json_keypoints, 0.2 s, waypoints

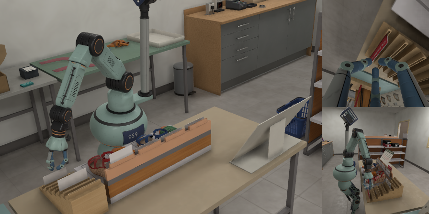R 189 -525 104, 0 -31 -95, 100 1 0, 18, tips 0 -18 146, 15 8 147, -15 9 147. Base. Camera 1659 -1024 1049, -72 55 -42, 63 77 -6
{"arm": {"points": [188.3, -487.6, 217.7, 169.5, -525.0, 103.6, 208.0, -524.8, 103.7], "thumb": [0.0, -17.5, 146.2], "index": [14.7, 8.4, 146.8], "middle": [-14.9, 8.7, 146.5]}, "base": [0.0, 0.0, 0.000]}

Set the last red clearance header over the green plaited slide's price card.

{"arm": {"points": [188.1, -487.9, 212.9, 169.4, -524.9, 98.6, 208.4, -524.7, 98.8], "thumb": [0.0, -17.6, 146.2], "index": [14.5, 9.3, 146.1], "middle": [-14.5, 8.7, 145.9]}, "base": [-0.2, -0.5, 0.000]}
